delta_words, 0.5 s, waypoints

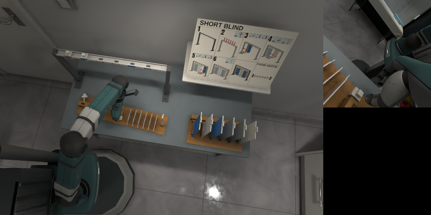R -226 1188 293, -15 99 4, -23 1 -97, 16, tips 16 25 124, 15 69 125, 6 44 74. Base. Camera 1316, 1 96 27, 100 -1 0

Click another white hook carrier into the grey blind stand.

R left 4 down 54 away 2 tipaway 0 open 1t500500500i500500500m500500499 B500500500
